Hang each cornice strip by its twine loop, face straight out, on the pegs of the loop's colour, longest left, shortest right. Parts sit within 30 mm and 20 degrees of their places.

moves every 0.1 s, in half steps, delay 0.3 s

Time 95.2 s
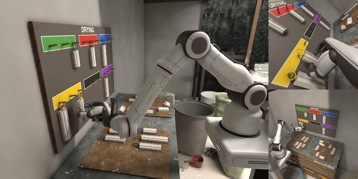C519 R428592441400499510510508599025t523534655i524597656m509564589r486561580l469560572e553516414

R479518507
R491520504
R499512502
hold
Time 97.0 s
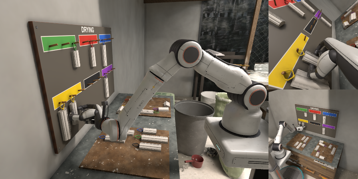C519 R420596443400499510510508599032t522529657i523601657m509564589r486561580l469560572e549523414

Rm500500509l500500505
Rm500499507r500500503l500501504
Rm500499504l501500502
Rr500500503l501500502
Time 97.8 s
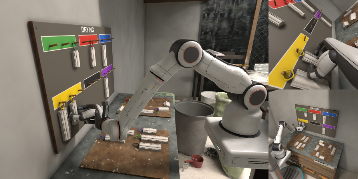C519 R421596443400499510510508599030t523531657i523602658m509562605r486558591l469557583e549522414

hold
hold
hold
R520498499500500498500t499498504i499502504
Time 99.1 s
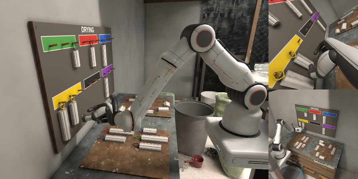C519 R438601444404528510513508599032t522529660i522604662m509562605r486557594l470556584e563505416

R544530520497500460500
R544532520497500460500
R541534523495502460500
R539534524495502460500
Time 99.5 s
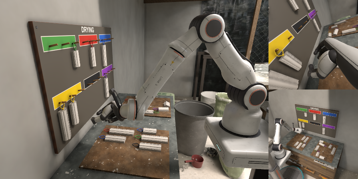C519 R449608447416554508515507599032t522529661i522604662m509562605r486557594l470556584e569499419

R534534523495500460500
R532536523495500460500
R528536522495500462500
R527536520495500462500
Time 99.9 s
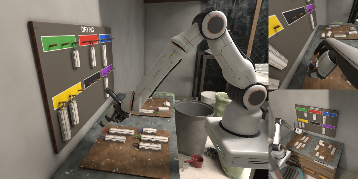C519 R458617452436576507517506598032t522529661i522604662m509562605r486557594l470556584e570498421

R523532519497500460500
R519532518497500460500
R512532516495500460500
R509530512495500462500
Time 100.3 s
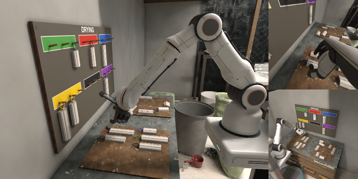C519 R465626456459591504519504598032t522529661i522604662m509562605r486557594l470556584e566501424

R506528509496500468500
R506526507498500476500
R503514505499500488500
hold
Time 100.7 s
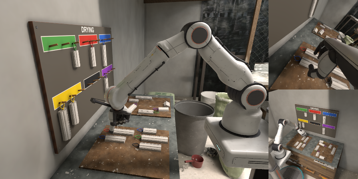C519 R469634459487599501520501598032t522529661i522604662m509562605r486557594l470556584e557510426

R502498501
hold
R500500500
R497510495
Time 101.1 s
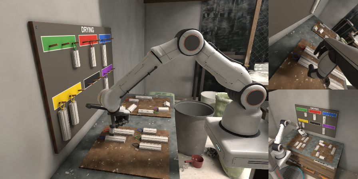C519 R469637460496600501520500598032t522529661i522604662m509562605r486557594l470556584e555513426

R494522491500498500500
R494536491
R497544497
R502540500
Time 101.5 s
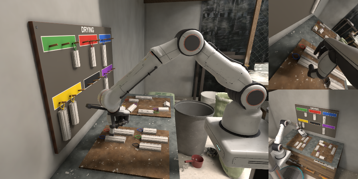C519 R469638459496600501520500598032t522529661i522604662m509562605r486557594l470556584e553515426

R502530500
R499514488
R497506480
R499502488
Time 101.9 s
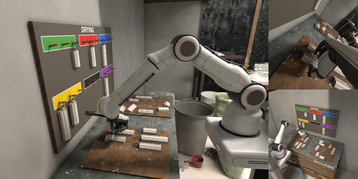C519 R468647458496600501519500598032t522529661i522604662m509562605r486557594l470556584e550519425

R502506501
R504504507
hold
hold
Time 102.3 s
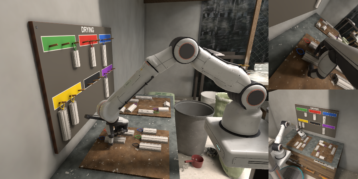C519 R467649456496600501519500598033t522529661i522604662m509562605r486557594l470556584e549521424

hold
R502500500t502505494i502495494
R502504500t502511494i502489494
R500506500t502510495i502490496
R500504500t499497503i500502501
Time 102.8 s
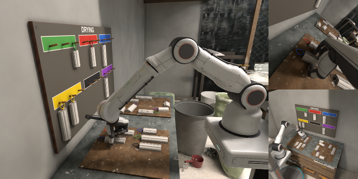C519 R468650456496600501519500598032t522529660i522604662m509562605r486557594l470556584e549521424

R502506501t499500503i500499500m500500497r500501498l500500498
Rt499505501i500495499m500499495r500500496l501500496
Rt501508499i501493498r500500496
Rt501509497i501491496m500500495r500500496l501501496
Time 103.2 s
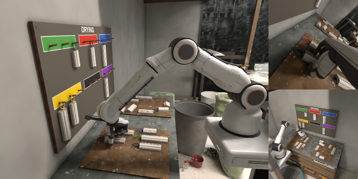C519 R467650456496600501519500598027t523533657i524599658m509562605r486557594l470556584e549521424

Rt502510494i502491496m500500495r500500496l501501496
Rm500500496r500501496
R502498501i501492497m500500496r500501496l500501497
R501478504t501509497m500500496r500501496l500501497
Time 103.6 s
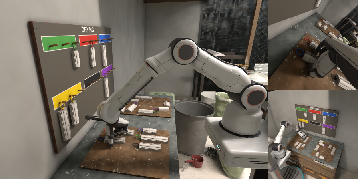C519 R467651456496600501519500598025t523534657i524598657m509561598r486557588l470556579e549521424

R502456508m500500496r499501496l500501497
R503434520499500504500m500501497r499501497l500501497
R506424534500500510500
R509422545503500520500m500502498r500502498l500501498
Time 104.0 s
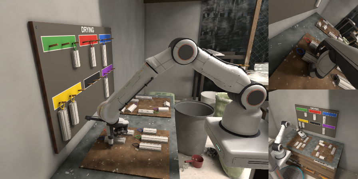C519 R467648457496600501519500598024t524534655i524598656m509561593r486558583l470558575e550519425

R512426549505500530500
R513428553504500536500
R512428557505498538500
R513428563507498537500r499501499
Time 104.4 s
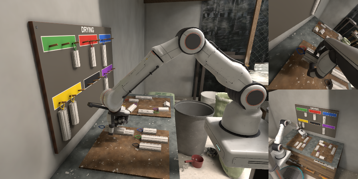C519 R468633464485599502519501598025t524534655i524598656m509563590r486559580l469559572e561506428

R512426567507500537500
R510426569507502537500
R511426573506500535500
R512428575506500535500
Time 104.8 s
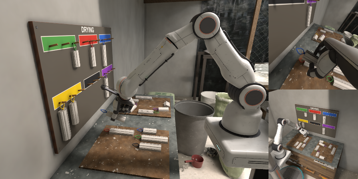C519 R469617477458591505517503599025t524534655i524598656m509563589r486560579l469559572e576494432

R510426578504500536500
R508428578504500536500
R508428578506502535500
R506432579506502535500
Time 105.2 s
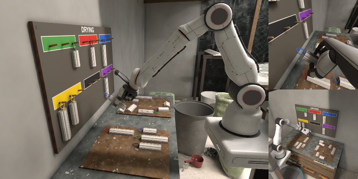C519 R469601493435576507515504599025t524534655i524598656m509563589r485560579l469559572e587488436

R505430579506500535500
R505434579506500534500
R505434579506500534500
R503432582506500535500
